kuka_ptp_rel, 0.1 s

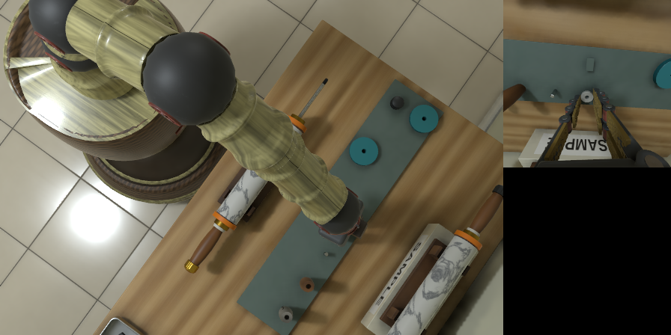R joints 0 16 38 92 4 19 -10, 633 4 37, 24 2 -97, -10 99 0, 26. Torso joints 239. Base. Camera 467 -99 1352, -6 7 -100, 83 56 -1

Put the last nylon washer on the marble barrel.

GRIP(20.5)
